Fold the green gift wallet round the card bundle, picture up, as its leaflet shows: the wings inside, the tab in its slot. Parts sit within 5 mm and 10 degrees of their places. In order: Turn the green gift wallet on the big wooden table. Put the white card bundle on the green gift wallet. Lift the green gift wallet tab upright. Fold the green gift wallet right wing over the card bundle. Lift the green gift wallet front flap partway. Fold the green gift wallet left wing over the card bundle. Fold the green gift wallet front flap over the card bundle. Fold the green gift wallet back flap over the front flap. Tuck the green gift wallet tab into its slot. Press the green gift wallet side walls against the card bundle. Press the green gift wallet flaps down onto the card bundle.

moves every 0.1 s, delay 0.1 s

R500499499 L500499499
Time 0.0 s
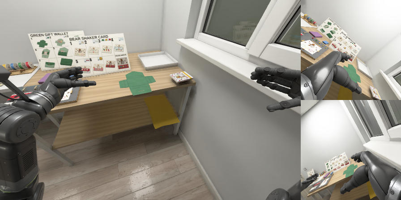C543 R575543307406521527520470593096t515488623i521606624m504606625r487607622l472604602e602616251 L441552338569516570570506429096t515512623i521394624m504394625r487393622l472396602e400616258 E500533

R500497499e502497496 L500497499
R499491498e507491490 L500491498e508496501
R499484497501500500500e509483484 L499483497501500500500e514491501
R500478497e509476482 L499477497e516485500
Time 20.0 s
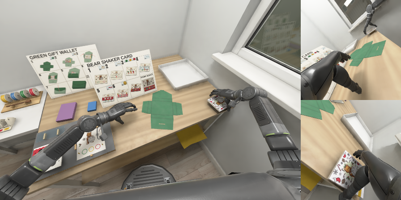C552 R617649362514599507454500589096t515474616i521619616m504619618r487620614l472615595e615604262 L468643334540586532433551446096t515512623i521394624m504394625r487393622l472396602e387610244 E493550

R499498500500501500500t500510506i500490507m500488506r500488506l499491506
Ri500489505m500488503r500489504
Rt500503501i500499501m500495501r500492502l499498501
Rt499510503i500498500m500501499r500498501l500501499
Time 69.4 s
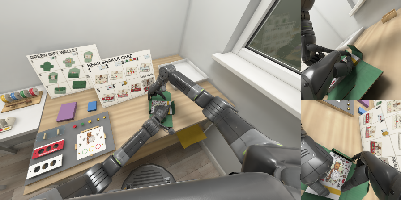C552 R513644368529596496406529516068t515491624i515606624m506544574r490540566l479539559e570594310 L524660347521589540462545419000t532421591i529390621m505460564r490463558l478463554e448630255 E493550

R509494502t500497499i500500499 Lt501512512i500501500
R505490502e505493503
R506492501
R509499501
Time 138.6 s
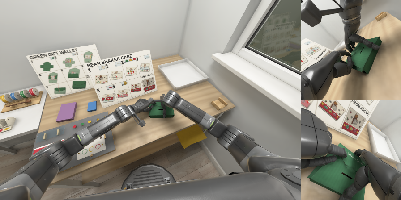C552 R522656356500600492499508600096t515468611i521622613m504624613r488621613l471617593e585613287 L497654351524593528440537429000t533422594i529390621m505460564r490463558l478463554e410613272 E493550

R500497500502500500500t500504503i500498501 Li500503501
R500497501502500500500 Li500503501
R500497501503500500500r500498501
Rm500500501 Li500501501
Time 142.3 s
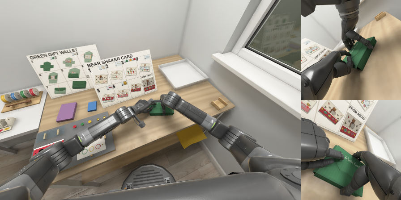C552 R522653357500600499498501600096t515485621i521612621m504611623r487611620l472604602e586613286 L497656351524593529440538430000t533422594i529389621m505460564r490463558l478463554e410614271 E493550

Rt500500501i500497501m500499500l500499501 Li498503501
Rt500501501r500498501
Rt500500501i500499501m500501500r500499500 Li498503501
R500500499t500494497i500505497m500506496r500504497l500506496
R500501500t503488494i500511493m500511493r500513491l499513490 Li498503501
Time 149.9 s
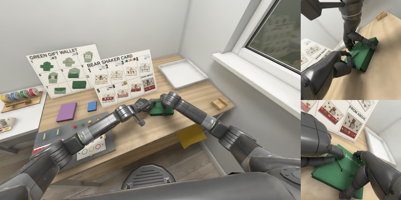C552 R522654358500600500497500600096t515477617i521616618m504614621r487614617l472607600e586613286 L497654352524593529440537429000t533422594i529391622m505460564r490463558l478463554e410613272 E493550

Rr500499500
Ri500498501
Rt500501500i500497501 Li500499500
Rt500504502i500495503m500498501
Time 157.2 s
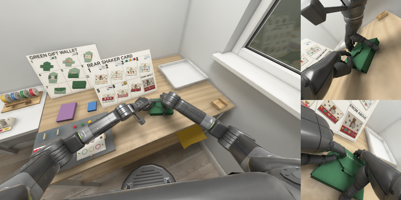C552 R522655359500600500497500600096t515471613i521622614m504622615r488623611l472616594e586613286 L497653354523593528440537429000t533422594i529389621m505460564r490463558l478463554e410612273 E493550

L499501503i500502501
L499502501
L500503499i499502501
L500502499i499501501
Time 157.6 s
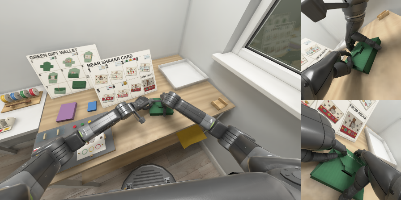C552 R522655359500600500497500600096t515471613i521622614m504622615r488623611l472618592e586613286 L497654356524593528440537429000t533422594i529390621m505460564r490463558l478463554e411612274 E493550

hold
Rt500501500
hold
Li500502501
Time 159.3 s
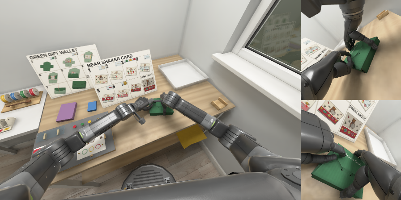C552 R522654359500600500497500600096t515480618i521618616m504619616r488618615l472613596e586612287 L497655355524593529440537429000t533422594i528390621m505460564r490463558l478463554e411613274 E493550

Rt501504501m500498501l500499501 L500500499
Ri500495502m500498501 Li500502501
Rl500499501
Rt500504502r500498501
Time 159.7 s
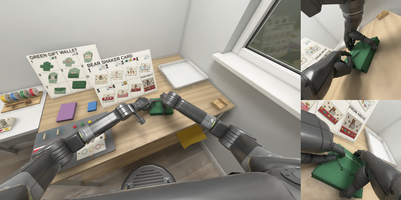C552 R522654359500600500497500600096t515481618i521617616m504617617r488617615l472612597e586612286 L497655355524593529440537429000t533422594i529390621m505460564r490463558l478463554e411613274 E493550

Ri500496503
Rm500500501l500499500
Ri500495503m500499501l500499501
Rt500505502m500498501l500499501
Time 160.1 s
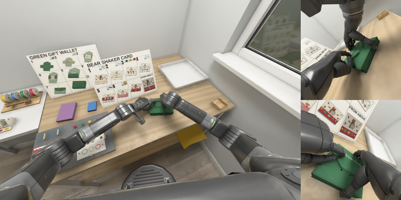C552 R522654359500600500497500600096t515481618i521617617m504617618r488616616l472611598e586612286 L497655355524593529440537429000t533422594i529390621m505460564r490463558l478463554e411613274 E493550

Rm500498501r500498501l500499501
L500499499
Ri500494503
Rr500498501l500499500 L500499499
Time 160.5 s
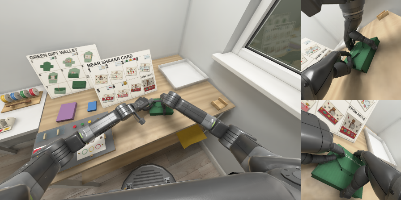C552 R522654359500600501497499600096t515481618i521616618m504615619r488616616l472610599e586612286 L497654355524593529440537429000t533422594i529390621m505460564r490463558l478463554e411613274 E493550

Rt500505502
Rm500499501r500498501 L500499499
hold
Ri500496502r500498501l500500501 L500499499i500501500
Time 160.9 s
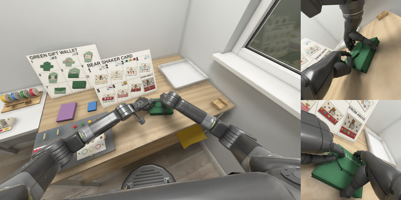C552 R522654359500600501497499600096t515481619i521616618m504615619r488615617l472609599e587612286 L497654355524593529440537429000t533422594i529390622m505460564r490463558l478463554e411613274 E493550

Rl500499501
Rt500503501i500497501r500499501
Rt500501500i500498501m500501500
hold
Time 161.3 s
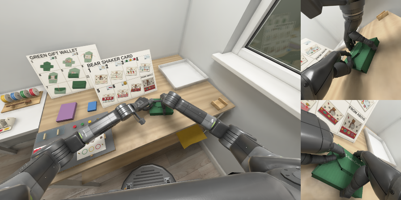C552 R522654359500600501497499600096t515481619i521615619m504614620r488614617l472608600e587612286 L497654354524593529440537429000t533422594i529390621m505460564r490463558l478463554e411613274 E493550

Rt501500500i500499501
Rm500501500
Rt500499500
hold
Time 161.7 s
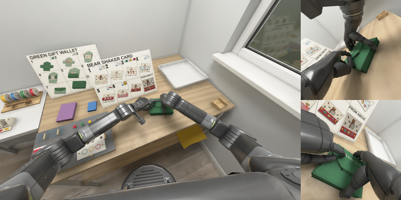C552 R522654359500600500497500600096t515481619i521616618m504615620r488615617l472608600e586612286 L497654354524593529440537429000t533422594i529390621m505460564r490463558l478463554e411613273 E493550

hold
hold
hold
hold
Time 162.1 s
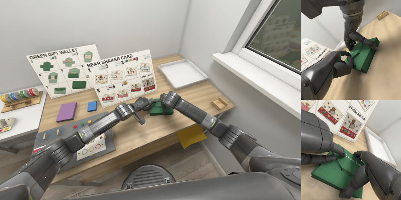C552 R522654359500600500497500600096t515480619i521616618m504615620r488614617l472608600e586612286 L497654354524593529440537429000t533422594i529390621m505460564r490463558l478463554e411613273 E493550

R500499498t500504501i500496501m500499500
R500498497t500507502i500495502m500498500
Rt500508502 L500500498
Rt500507502i500495502r500498501
Rt500506502i500495502 L499500498i499500501
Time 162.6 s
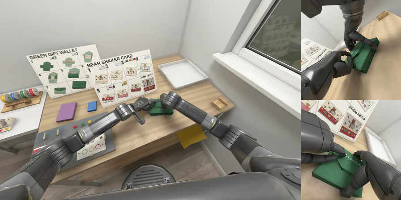C552 R522653358500600500497500600096t515483619i521615619m504614620r488614617l472608600e587612286 L497654354524593529440537429000t533422594i529390621m505460564r490463558l478463554e411613273 E493550

Rt500506502i500495502m500499501r500498501 L499499498
Rr500498501
Rr500498501 Li499500500
Ri500495502m500499500r500498501l500499501 Li500499500
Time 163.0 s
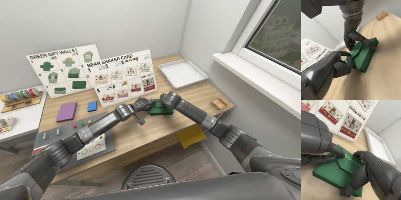C552 R522653358500600500497500600096t515485620i521613619m504613621r488613618l472608600e587612286 L497654354524593529440537429000t533422594i529389622m505460564r490463558l478463554e410613273 E493550

Ri500496502r500498501
Rt499503501r500498501
Rt499502501i500498501r500498501 Li500503500
Rt499500500i500499500
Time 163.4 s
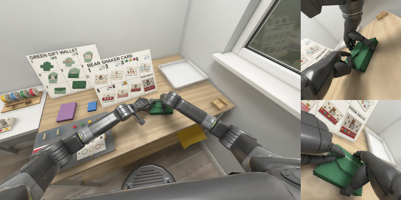C552 R522653358500600500497500600096t515486621i521612620m504613621r488612619l472607601e587612286 L497654354524593528440537429000t533422594i529388621m505460564r490463558l478463554e410613273 E493550

Rt500499499
Rt500498499i500501500m500501500 Li499502500
hold
Rt500502501i500498501 Li500503501
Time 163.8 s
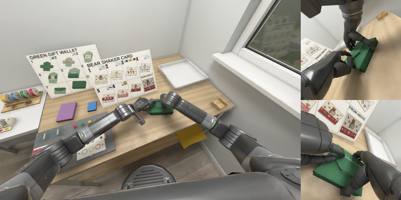C552 R522653358500600500497500600096t515485620i521612620m504613621r488611619l472607601e587612286 L497654354523593528440537429000t533422594i529389621m505460564r490463558l478463554e411613273 E493550

Rt500504502m500499501r500502498l500505497 Li500503501
Rt500503501 Li500503501
R499500501t499498500i500501499m500502499r500505497l500505496
R499502502t501491496i500507496m500507496r500508495l500507494 Li500503501
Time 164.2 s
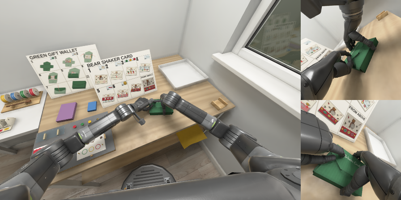C552 R522653358500600500497500600096t515485621i521612620m504613621r488612618l472610598e587612286 L497654354523593528440537429000t533422594i529391621m505460564r490463558l478463554e411613273 E493550

R499503503t500487494i500510494m500510494r500509494 L500498501
R500503503t503489493i500509494r500507495 L500497504
R500501502t499494496m500504497l499504496 L500497506
Rl499504496 L499499506
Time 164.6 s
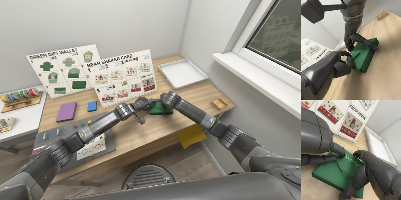C552 R522655360500600500497500600096t516473615i521621615m504622616r488622612l472616594e586612287 L497653355523593528440537429000t533422594i529392622m505460564r490463558l478463554e411612274 E493550

L499499506i500501501
Rt500500499 L499499506i500500501
L500501504i500499500
L500504502i500498500
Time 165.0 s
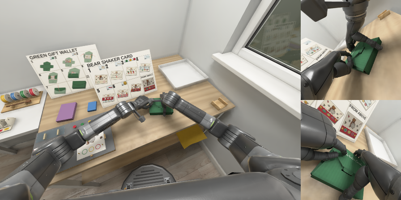C552 R522655360500600500497500600096t515471613i521622613m504623615r488623611l471618591e586612287 L497653357524593528440537429000t533422594i529392622m505460564r490463558l478463554e411611276 E493550

Rl500501499 L500503500i500498499
hold
Li500499499
hold
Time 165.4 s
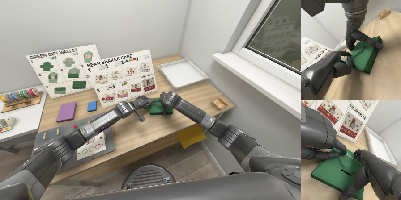C552 R522655360500600500497500600096t515471612i521622613m504623615r488623611l471618591e586612287 L497655358524593528440537429000t533422594i529390621m505460564r490463558l478463554e412611276 E493550

hold
Rt500499499m500499500r500498502l500499501 Li500501501
Rt500502501i500498501r500494504l500496504
R500497499t500504503i500497502m500498501r500496503l500497503
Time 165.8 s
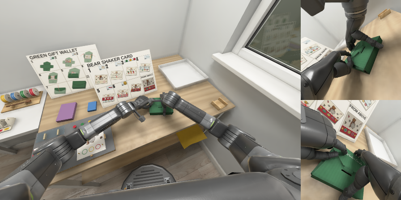C552 R522655360500600500497500600096t515470612i521622613m504623615r488623611l471618591e586612287 L497655358524593528440537429000t533422594i529389621m505460564r490463558l478463554e412611276 E493550

R500496499r500497503l500497502
Rr500499500
Rt500502501i500497501m500498501r500498501l500498501
R500497498t500503502i500497502m500498502r500498501l500498502 L500499498
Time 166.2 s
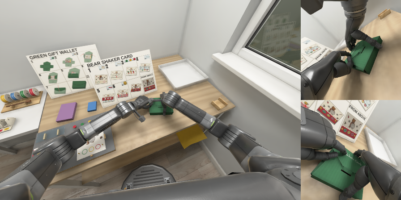C552 R522654360500600500497500600096t515474615i521620615m504621616r488619615l472614595e586612287 L497654358524593528440537429000t533422594i529389621m505460564r490463558l478463554e412611276 E493550

Rt500503502i500497502m500497502r500499500 L500499496i499500500
Rt500503501i500497502r500499500l500498502 L500499496
Rt500504501i500496502m500497501r500499500l500498502 L500499497
Rm500498501r500501500l500498502 L500499498i500501500
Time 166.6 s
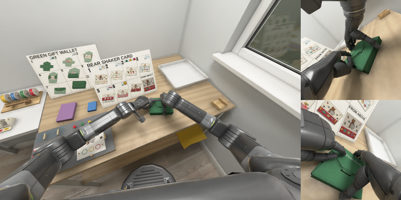C552 R522654360500600500497500600096t515477617i521618616m504618618r488618615l472612597e586612287 L497655357524593528440537429000t533422594i528389621m505460564r490463558l478463554e412612275 E493550

Ri500496502
Rt500502501m500499501
Ri500497502m500498501r500499500l500499501 Li500502500
Rt500502501i500497502m500498501
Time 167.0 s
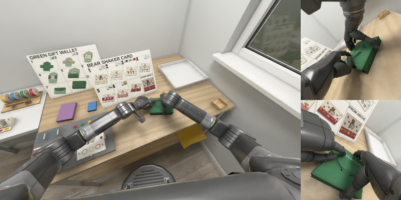C552 R522654360500600500497500600096t515479617i521616617m504616619r488619615l472610599e586612287 L497654357523593528440537429000t533422594i529389621m505460564r490463558l478463554e412612275 E493550

Rt500503501i500496502m500498501l500498501 Li500503501
Ri500496502m500498501r500501500
Rt500503501m500499501 Li500503501
Rm500499501
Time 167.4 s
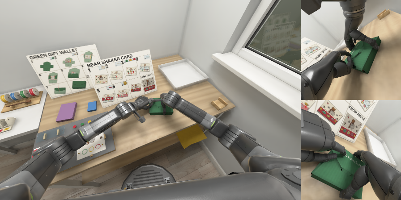C552 R522654360500600500497500600096t515480618i521615618m504613620r488618615l472608600e586612287 L497654357524593528440537429000t533422594i529390621m505460564r490463558l478463554e412612275 E493550

Rt500503502i500496502r500499500l500499501
R499499500m500499501 Li499503501
Rt500501501i500498502
Rr500501500 Li499503502
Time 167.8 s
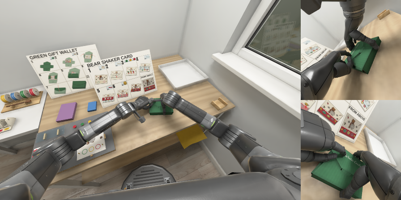C552 R522653360500600500497500600096t515480618i521614619m504613621r488618615l472607600e586612287 L497654357524593528440537429000t533422594i529391621m505460564r490463558l478463554e412612275 E493550

Rt499501500i500499500
R499500499499500500500t500501500r500501500 Li499502501
Rt500499500i500500499m500501500r500499500l500501500 Li499501501
R499497499497500502500t500498499i500501499m500502499r500500499l500502499 L499499500i499501500
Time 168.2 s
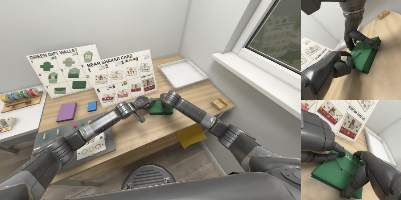C552 R522654360500600500497500600096t514480618i521615619m504612621r488619615l472607601e586612287 L497654357524593529440537429000t533422594i529391622m505460564r490463558l478463554e412612275 E493550

R499494500496500505500t500498499i500502499m500503498r500502498l500502498 L499497500
R500491501495500506500t500497498i500502499m500503498r500503497l500503497 L500496500i499500500
R500491501495500506500t500499499i500499501m500498501r500499501l500496503 L500495500
R499492502496499506500t501508505i500493505m500491506r500493506
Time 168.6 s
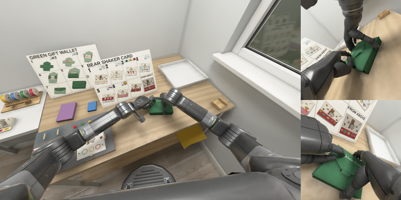C552 R522652360495600495497505600096t515477617i521617617m504615620r488620613l472608599e586611287 L497654357523593528440537429000t533422594i528391622m505460564r490463558l478463554e411611275 E493550

R498494505498499507500t501512506i500488507m500489505r500490507l501491506
R498494506499500509500i500487507m500502499r500489507l501495503 Li501501500
R498495507499500509500t500508503i500492503r500487504l500497501
R499495507498500509500t500498499i501499500m500500501r500492502l500501500
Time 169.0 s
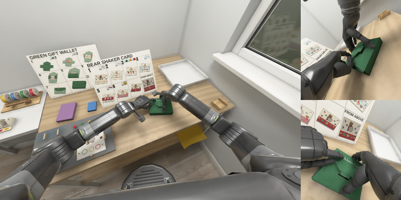C552 R521650361485598491495509600096t515487622i521608623m504608624r488611620l472601604e587610288 L497653357523593528440537429000t533422594i528391622m505460564r490463558l478463554e411611275 E493550

R498495506499500508500t500501500i501500500m500494503
R499496504t500506501i500499500m500491503r500499500l500501500
Rt500509502m500494501
Rt500499501i500499500r500498500l500501500
